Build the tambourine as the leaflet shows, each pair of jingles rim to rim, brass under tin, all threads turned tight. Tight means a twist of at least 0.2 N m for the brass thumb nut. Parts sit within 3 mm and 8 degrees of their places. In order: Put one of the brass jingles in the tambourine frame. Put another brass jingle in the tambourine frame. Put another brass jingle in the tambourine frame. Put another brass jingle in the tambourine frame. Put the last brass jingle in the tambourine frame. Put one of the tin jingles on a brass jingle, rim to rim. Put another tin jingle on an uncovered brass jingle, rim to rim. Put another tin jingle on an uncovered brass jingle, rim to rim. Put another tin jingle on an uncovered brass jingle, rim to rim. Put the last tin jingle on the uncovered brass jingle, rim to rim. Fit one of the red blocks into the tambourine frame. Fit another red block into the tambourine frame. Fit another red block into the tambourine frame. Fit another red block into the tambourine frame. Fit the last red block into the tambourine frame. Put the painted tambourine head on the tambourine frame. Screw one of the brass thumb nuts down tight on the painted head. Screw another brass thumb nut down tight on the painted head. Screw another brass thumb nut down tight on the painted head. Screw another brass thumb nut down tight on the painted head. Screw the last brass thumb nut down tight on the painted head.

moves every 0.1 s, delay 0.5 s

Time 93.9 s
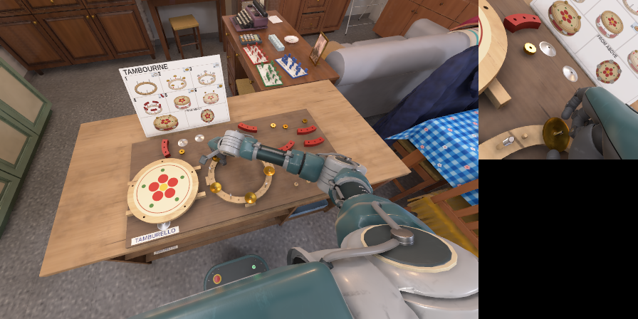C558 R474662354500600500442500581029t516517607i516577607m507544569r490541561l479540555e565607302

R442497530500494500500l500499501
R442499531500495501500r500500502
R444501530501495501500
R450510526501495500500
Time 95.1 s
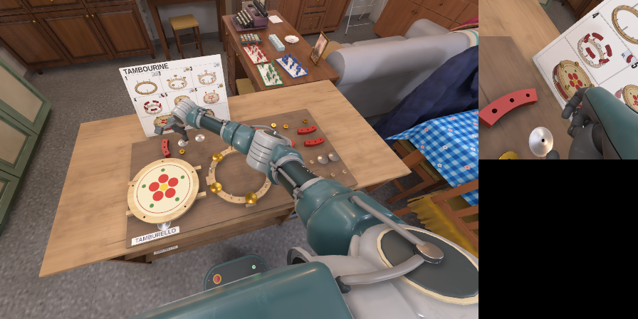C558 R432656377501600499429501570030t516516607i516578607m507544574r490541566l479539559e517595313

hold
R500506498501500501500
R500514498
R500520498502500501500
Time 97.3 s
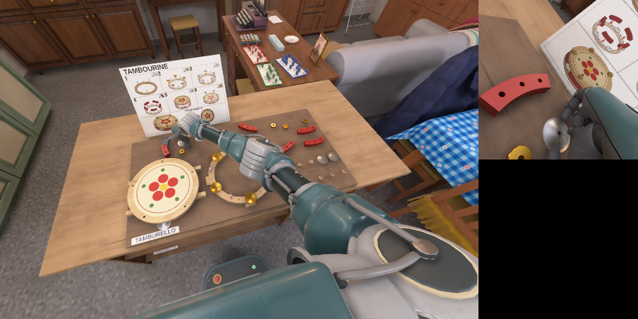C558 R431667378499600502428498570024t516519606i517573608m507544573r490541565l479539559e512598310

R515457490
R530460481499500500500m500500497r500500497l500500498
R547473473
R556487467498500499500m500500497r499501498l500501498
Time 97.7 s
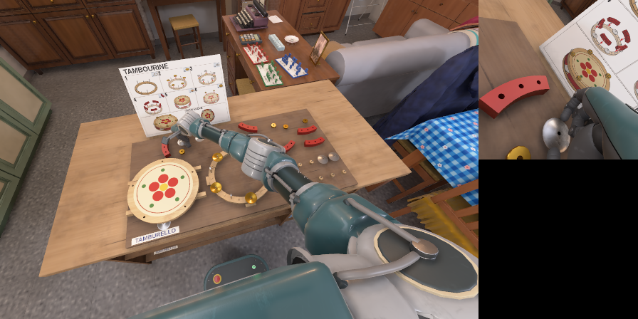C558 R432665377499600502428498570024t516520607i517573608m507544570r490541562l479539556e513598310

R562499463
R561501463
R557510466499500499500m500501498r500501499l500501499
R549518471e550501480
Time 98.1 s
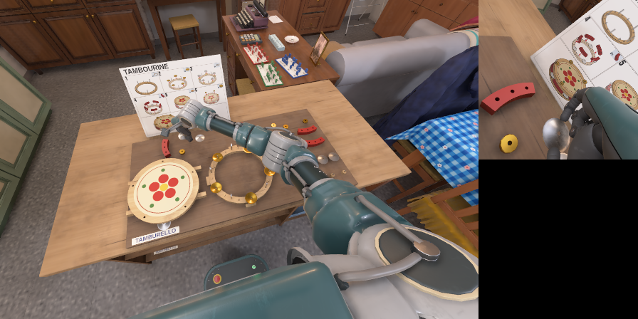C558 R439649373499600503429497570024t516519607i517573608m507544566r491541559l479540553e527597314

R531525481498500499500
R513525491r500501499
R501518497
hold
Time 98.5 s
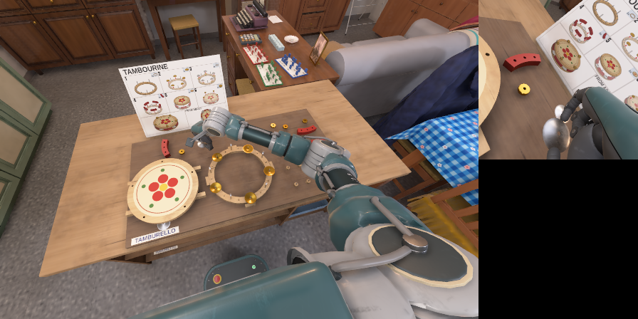C558 R463648360499600502429498570024t516519607i517573608m507544564r490541557l479541552e554601310

R500500499
hold
hold
hold
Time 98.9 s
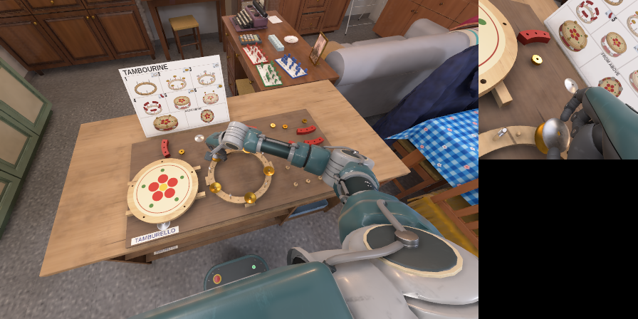C558 R474657354500600501429500570025t516519607i517573608m507545562r490542556l478541551e567602304

R499500500
R499501500
R499501500
R499501499
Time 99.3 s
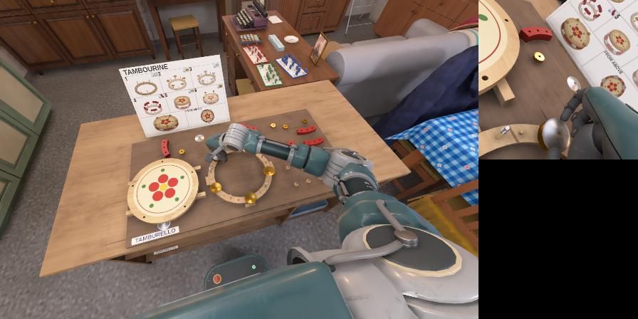C558 R474658354500600500429500570025t516519607i517573608m507545562r490543556l478541551e568603304

R499503499
R499505499
R500505499
R500502499
hold
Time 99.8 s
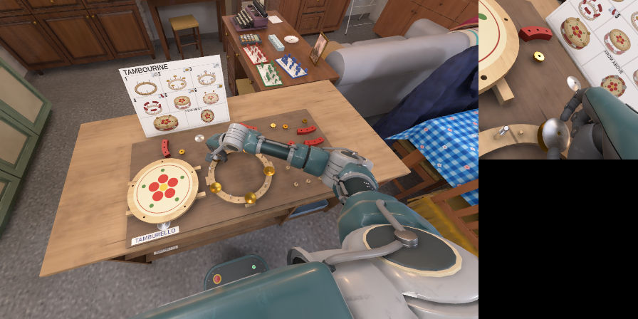C558 R474659354500600500429500570025t516519607i517573608m507545562r490543556l478541551e567603304

hold
R499503499
R499506499
R500506498
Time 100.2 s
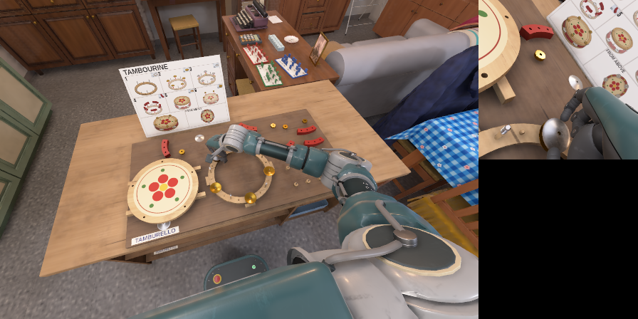C558 R474661354500600500429500570025t516519607i517573608m507545562r490543556l478541551e567604303

hold
hold
R499499499
hold
Rt500503499i501497499
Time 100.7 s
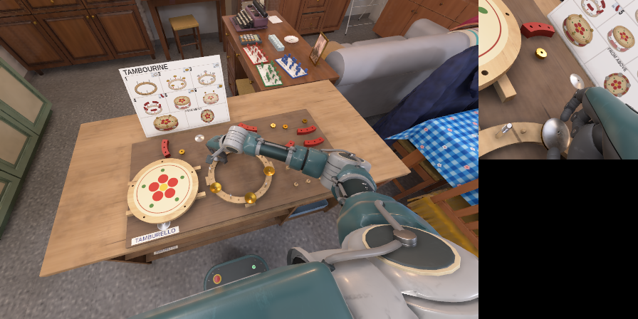C558 R474662354500600500429500570025t516519607i517573608m507545562r490543556l478541551e567605303

Rt499500500i500499500
Rt500499500i500501500
Rt499498500i499502500
Rt500497500i500503500m500500501r500500501
Rt500497500i499504500m500499505r500498503l500499504
R499496499m500498507r500498506l500499503
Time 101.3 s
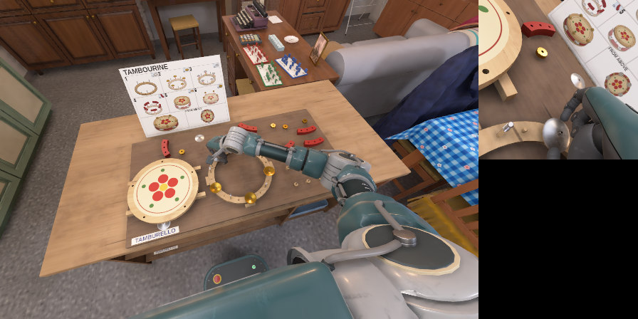C558 R474662354500600500429500570025t516520607i517573608m507545562r490543556l478541551e567605303

R499489499m500498508r500499504l501498506
R500477499m500500506
R500464499m500501504r500500502l501499504
R499459499l500500502
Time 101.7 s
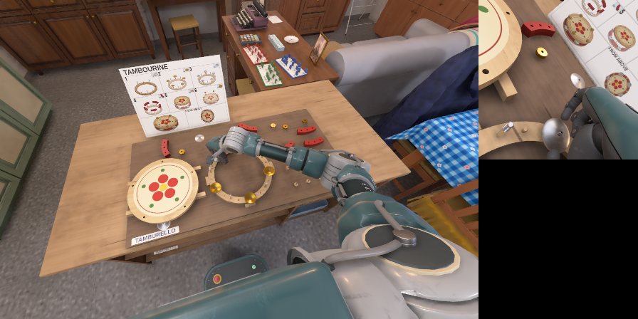C558 R474662354500600500429500570028t516517607i516576608m507545563r490542557l478541551e567605303

R499464499m499500501r500500502
R499477498500499499500r500500502
Rm500500501r500500502
R499497499r500500502
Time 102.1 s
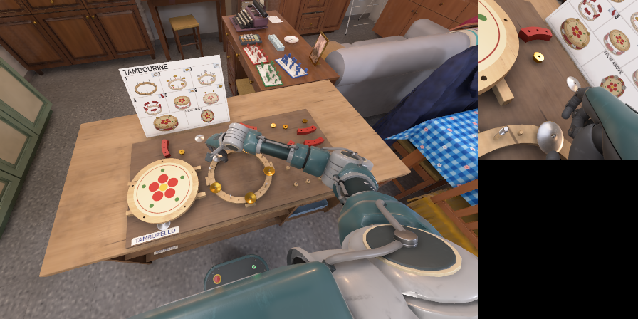C558 R474654354500600500429500570030t516516607i516578608m507543573r490541562l479539558e568602304

hold
hold
R493500490500499500500
R486500480500497500500
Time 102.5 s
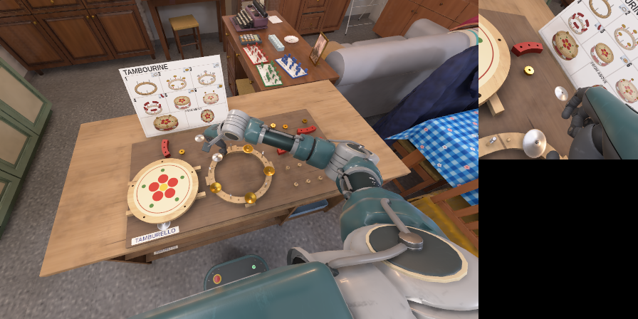C558 R474644354500600501428500570030t516516607i516578608m506543574r490541564l479539559e569599306

R475501466500493500500
R469501457500489500500e486507502
R463502449500487500500e481509502
R462501448500488500500
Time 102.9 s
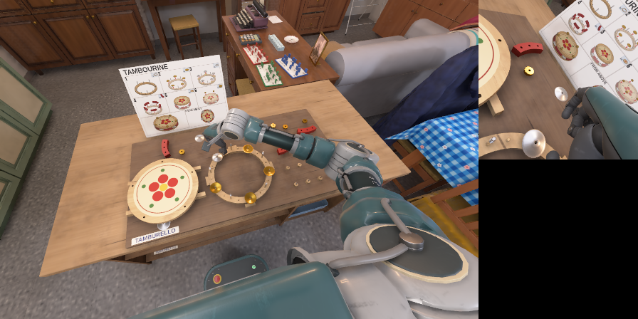C558 R474644354501600501428500570030t516516607i516578608m506544574r490541566l479539559e569599307

R460502446500488500500
R460502446500488500500
R461502446500487500500
R461501446500487500500
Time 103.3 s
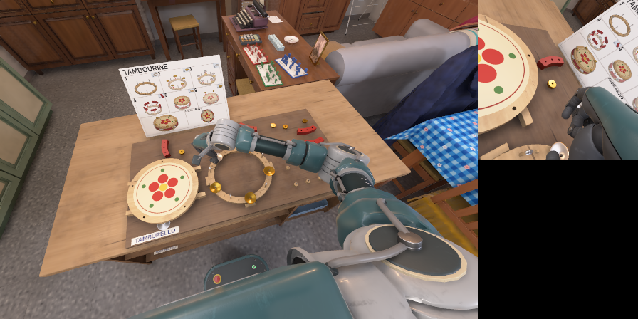C558 R464644340500600501421500562030t516516607i516578608m506544574r490541566l479539559e565601307

R461502446500488500500
R460502446500488500500e460508496
R461503446500488500500
R462505448500487500500
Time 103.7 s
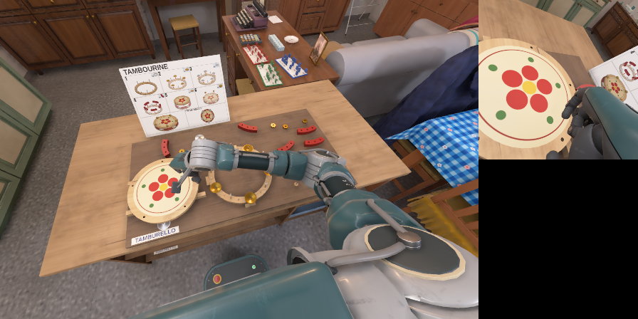C558 R448645320500600501412500548030t516516607i516578608m506544574r490541566l479539559e554606306

R468518455500487500500
R476529467500488500500
R488532482500491500500
R495526493500495501500
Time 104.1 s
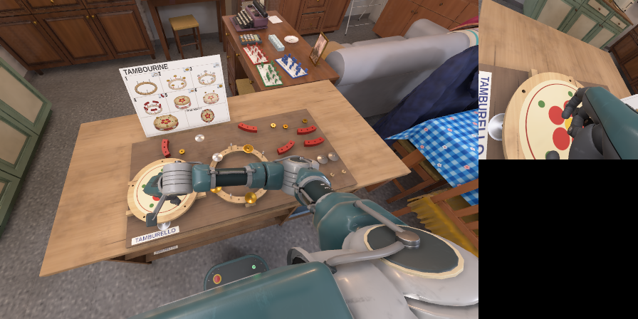C558 R433646298500600501405500532030t516516607i516578608m506544574r490541566l479539559e539611305

R500522499500498501500
R501519499
R501512499
hold
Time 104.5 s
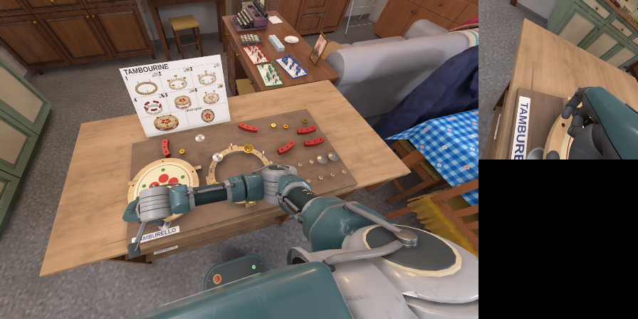C558 R422654282501600501401501515030t516516607i516578608m506544574r490541566l479539559e526614300

R500500500500500500500
hold
hold
R500500504
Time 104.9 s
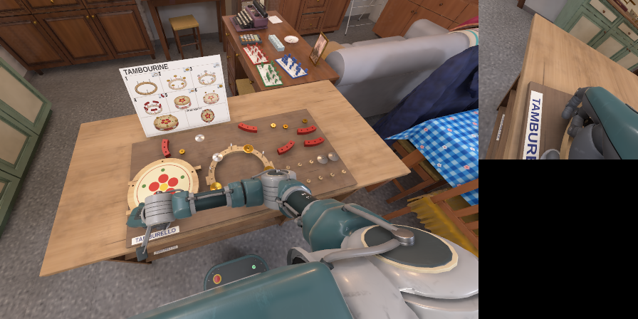C558 R421662282500600501401500512030t516516607i516578608m506544574r490541566l479539559e526617297

R501500509
R501500513
R501500513
R501499514
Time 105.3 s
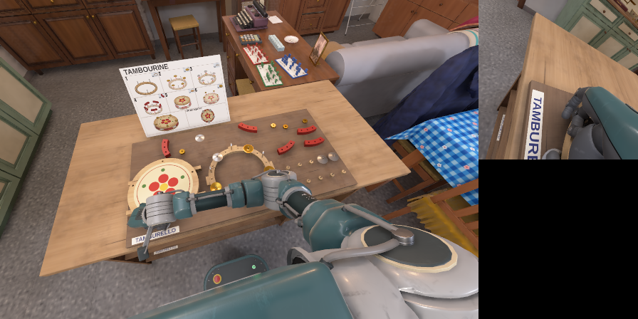C558 R421663282500600501401500512030t516516607i516578608m506544574r490541566l479539559e526617297

R501499513
R501497509e501493508
R501492504t499501500
R500482501
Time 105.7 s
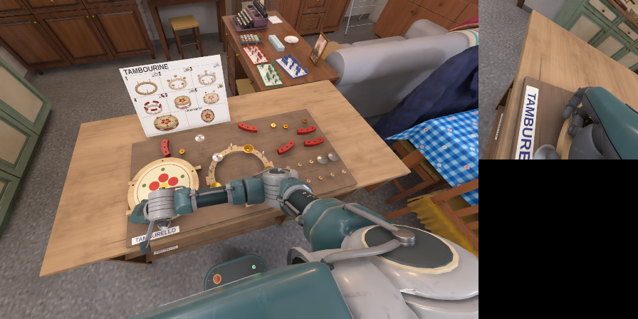C558 R422663286500600501401500512030t516516607i516578608m506544574r490541566l479539559e527616298

R500473500
R499472499
R499477498
R499487498t501499500
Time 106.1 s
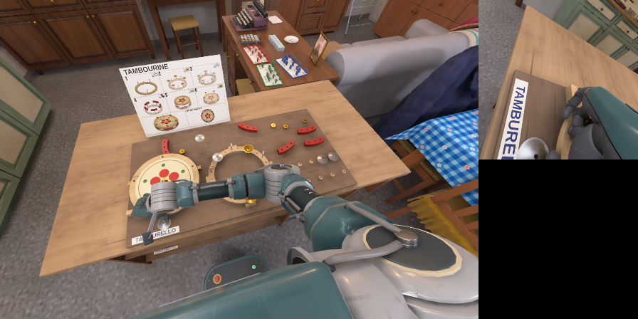C558 R422661290500600501401500512030t516516607i516578608m506544574r490541566l479539559e528613302

hold
R500499499
hold
hold
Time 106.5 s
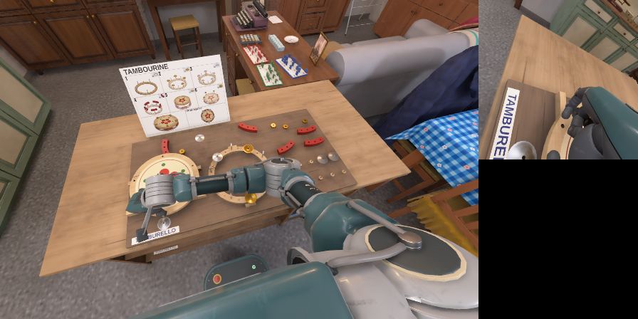C558 R422652290500600501401500512029t515517607i516578608m506544574r490541566l479539559e527611304

hold
hold
R500501499
hold
hold
R500500499
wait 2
R500494499
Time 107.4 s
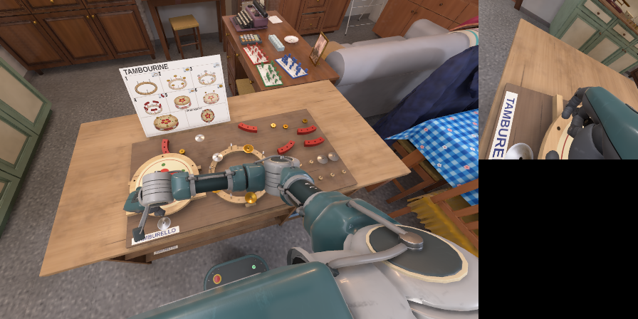C558 R422650290500600501401500512030t516516607i516578608m506544574r490541566l479539559e527610305

R502488498501500500500
R508482495507499499500
R515484491515498498500
R518497487530498496500
R516512487541497495500
R509518489538497496500
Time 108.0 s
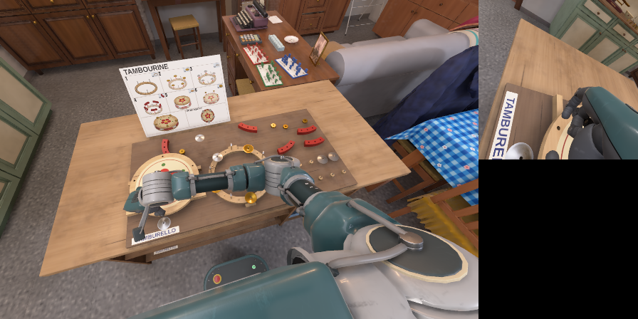C558 R423648290500600501401500512030t516516607i516578608m506544574r490541566l479539559e527610305

R503517494527498498500e487504493
R500511498514499499500
hold
hold
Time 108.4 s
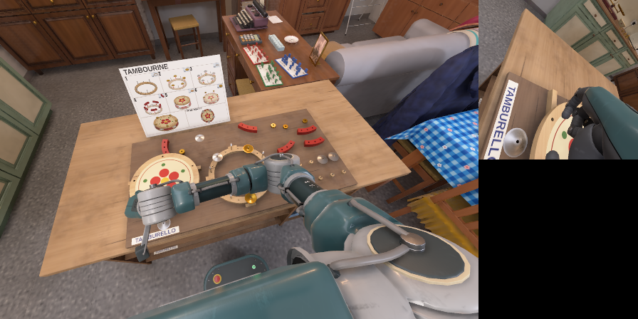C558 R428645288503596529401500510030t516516607i516578608m506544574r490541566l479539559e527609306

hold
R500508499
R500517499500500501500
R500525499500499501500
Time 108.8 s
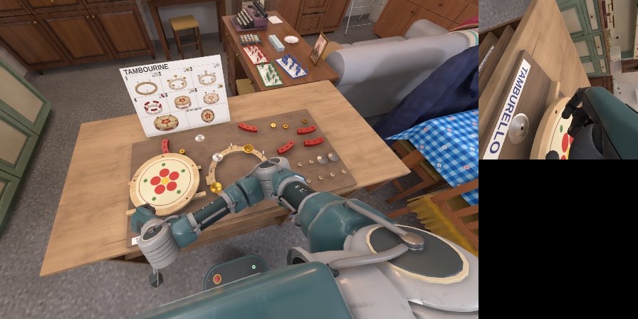C558 R430650288504581558400499507030t516516607i516578608m506544574r490541566l479539559e522611303

R500526499500499502500
R500526499500499501500
R500524499e503505496
R500518499e501503498
R499512499e500502498
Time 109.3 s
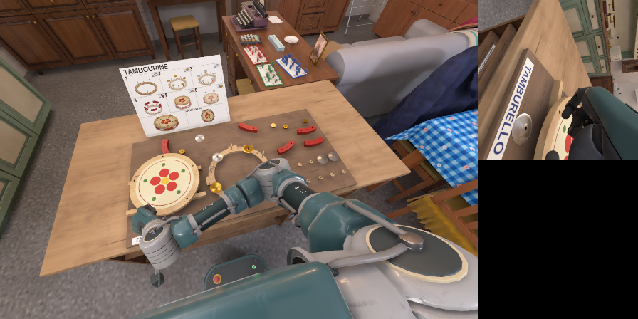C558 R430653288504581558400499507030t516516607i516578608m506544574r490541566l479539559e523612302

R499506499
hold
R500502499t501500500
hold
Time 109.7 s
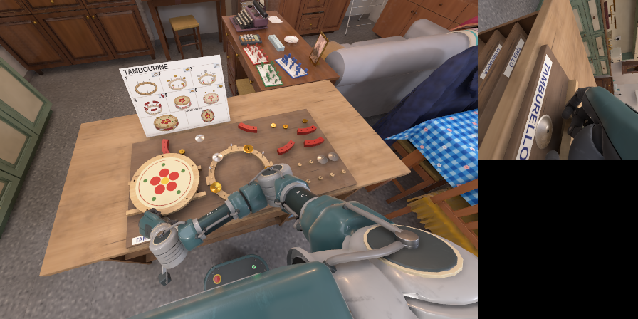C558 R430663288502581558400498506030t516516607i516578608m506544574r490541566l479539559e525615300

hold
Rt502505500i501496500
hold
Ri501495500
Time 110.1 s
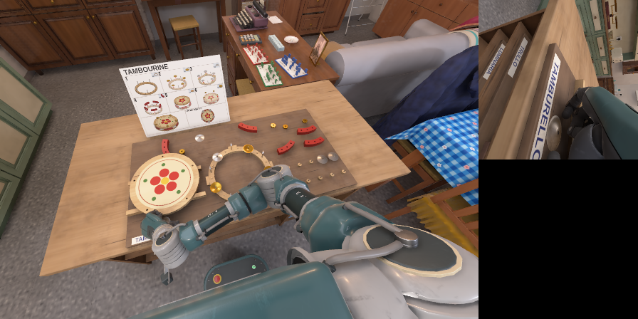C558 R430666288502581558400498506030t515516607i516578608m506544574r490541566l479539559e525615299

Rt502504500i501495500
Ri500495500
Rt501501500i500498500
Rt501500499m500500499
R500502499t501502499i501496498m500500497r500500497l500500498
R496502495l501500497
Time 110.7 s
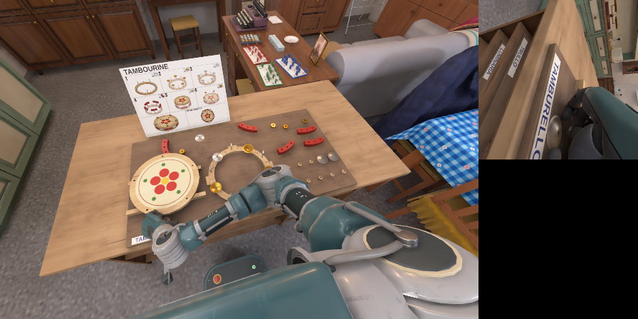C558 R429666288501581558400498506024t515520607i517574608m506544574r490541566l479539559e525615299

R490502490t501504500i501495499m500500497r500500497
R486501486m500500497r500500497l501501497
R485501486m500500497r500500497
R486501487t502504499m500500497r500500497l500500498
R488501489m500500497r500500497l500500498
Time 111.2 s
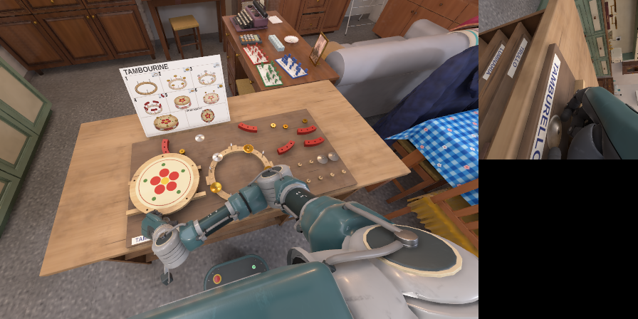C558 R429666288501581558400497506023t516520606i517573608m506544573r490541565l479539559e525615299

R492500492
Rm500501498r500501498l500501499
hold
hold
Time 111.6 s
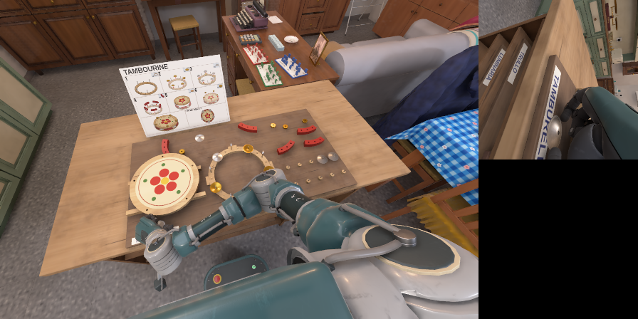C558 R425666284502581558400498506023t515520607i517572608m506544569r490541561l479540555e520617296

Rt500503499i500496499r499501500
R500501499t500501500i500499500r499500500
Rt500499500i500501500r500499500
Rt500498500
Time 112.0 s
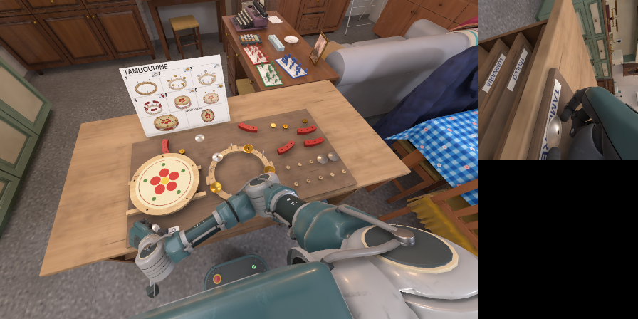C558 R422666281502581558400498506023t516520607i517573608m506544566r490541558l479540553e517617294

Rt499497500i500502500
Rt499497500i500504500
R500498499t499496501i500505500
R500496499t500496501i500505500
R500494500t501498500m500499501r500500501l500500501
R500494500t501500500i499501500m500499505r500500502l500499504e498496504
R500493499t501501500i500499500m500500506r500501504
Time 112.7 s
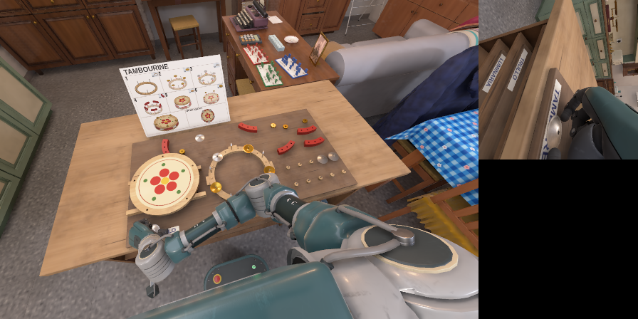C558 R422666281502581558400498506026t515518606i516574608m506545565r490541558l479541553e517618294

R499492498i500499500m500500506r500500504l501499504
R500489498497497500500m500500504r500500504
R500486498493492500500l500500502
R501483500486484499500r500500502l500500502
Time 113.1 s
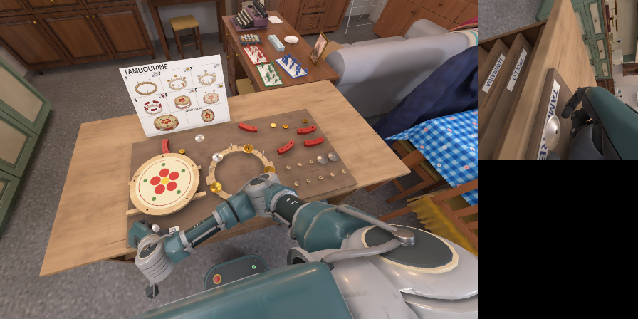C558 R422665281502581558400498506032t515515607i516579607m506544566r490541558l478541553e517617294

R500481500480477497500m500500501r500500502
R500480501476474495500e513459541
R500482500476473493500e505454538
R499485501477474491500e500464526
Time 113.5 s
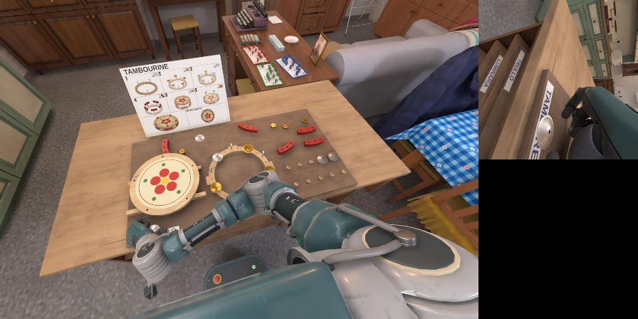C558 R422662281501582557400498505031t516515607i516578608m506544573r490541563l479539558e517616296

R498488501478475491500e495482511
R498491500482480492500e492493503
R498494500488486494500
hold
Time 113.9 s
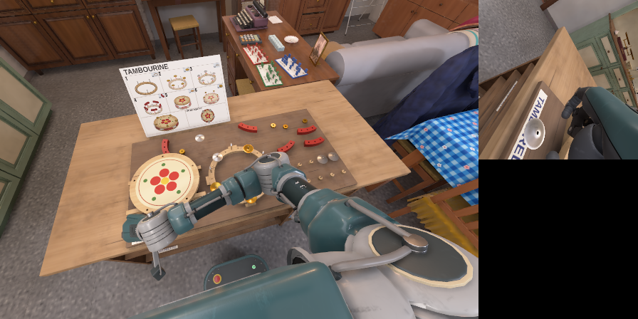C558 R422656280492593535403500478030t516515607i516578608m506544574r490541565l479539560e522606308

R499499499498498499500
hold
hold
hold
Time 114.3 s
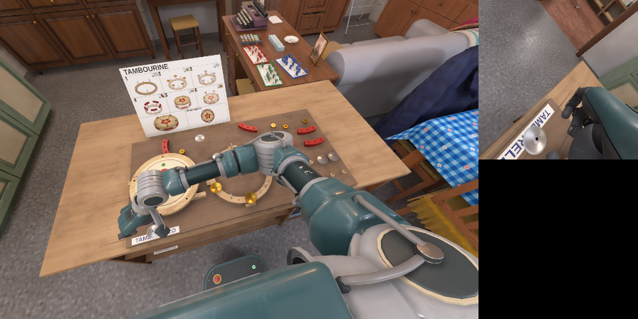C558 R422651279497600506415501447030t516515607i516578608m506544574r490541566l479539560e521596314

R500509499
R500518499499500501500
R500526498
R500528499499500501500
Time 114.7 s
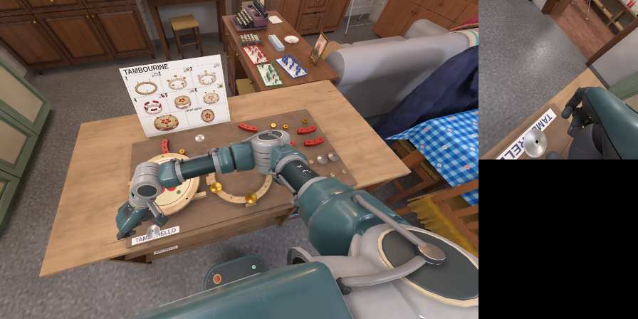C558 R422650279500600501419500442030t516515607i516578608m506544574r490541566l479539560e519595314

R500529499500500501500
R500526499
R500519499500500501500
R500512498
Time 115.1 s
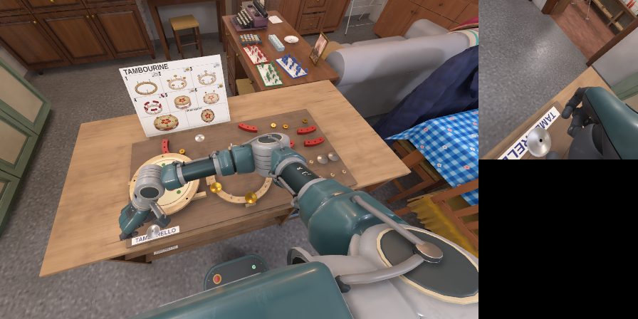C558 R422655279499600500419499442030t516515607i516578608m506544574r490541566l479539560e519597313

R499506499
hold
hold
Rt500502499i500497500
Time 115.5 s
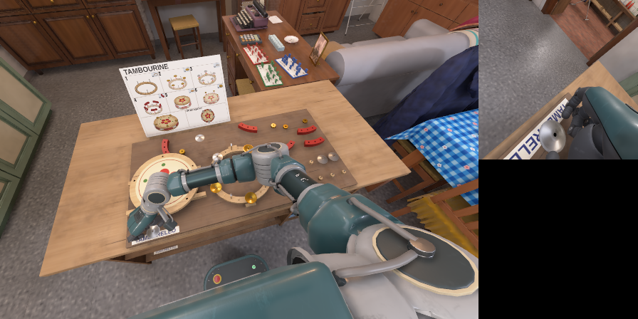C558 R422666279498600499419498442030t516515607i516578608m506544574r490541566l479539560e520602309

Rt500504499i500495500
Rt500505499i500495500
Rt500505500i500495500
R500502498i501495500
Rt500500501i500499500
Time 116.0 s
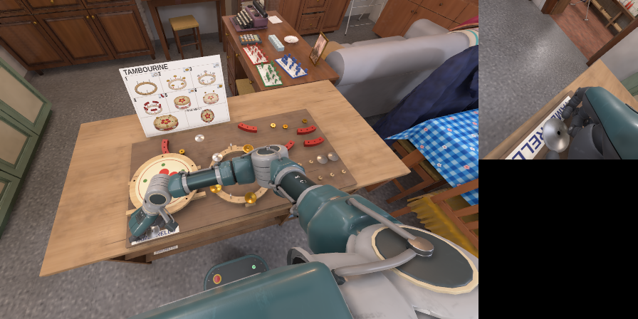C558 R421667279498600499419498442030t516516607i516578608m506544574r490541566l479539560e519604309

Rt500503500i500497499m500500499r500500499l500500499
R500502498t500505499i501495498m500500497r500500497l500500497
R500498498t500506499i501493498l501500497
R500492498m500500497r500500497
